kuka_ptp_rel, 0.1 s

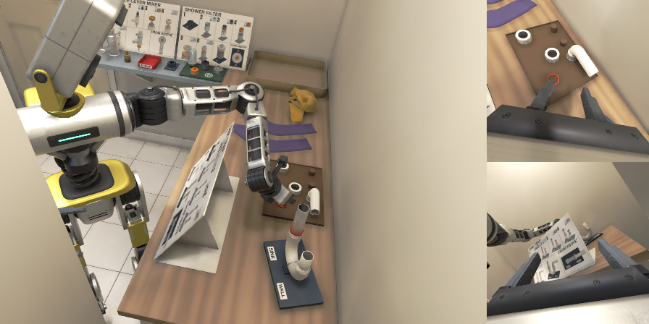R joints -48 10 -2 128 -60 59 -88, 216 -59 136, 46 85 26, 85 -34 -41, 110. L joints 97 81 -114 108 -128 100 129, 346 545 129, -12 67 -73, 99 17 0, 53. Torso joints 475. Base. Camera 878 -15 923, -61 43 -67, 50 86 10

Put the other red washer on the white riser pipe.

R: PTP_REL {A1 -0.04, A2 0.02, A3 0.02, A4 0.11, A5 -0.01, A6 -0.04, A7 0.08}
L: PTP_REL {A1 -0.25, A2 0.36, A3 -2.08, A4 -2.18, A5 1.31, A6 -1.29, A7 3.03}
